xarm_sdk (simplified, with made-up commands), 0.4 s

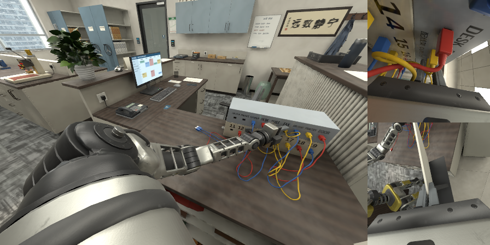R 453 -324 328, 4 58 -82, 77 -54 -35, 4. L 734 172 141, 97 -25 2, -1 2 100, 18. Base. Head 55 35. Camera 91 72 502, 47 67 -57, 82 -57 0
right.set_servo_cartesian([453.2, -324.3, 327.5, -157.0, -27.7, 43.7])
right.set_gripper_position(30)
left.set_servo_cartesian([734.4, 171.7, 141.3, 88.9, 0.9, 75.5])
left.set_gripper_position(139)
base.move(0.0, 0.0, 0.0)
head.move(55.1, 35.0)

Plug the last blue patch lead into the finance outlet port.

right.set_servo_cartesian([452.5, -324.2, 329.3, -156.6, -27.7, 43.5])
right.set_gripper_position(0)
left.set_servo_cartesian([681.6, 182.8, 143.0, 88.9, 0.9, 75.4])
base.move(0.1, 0.0, 0.0)
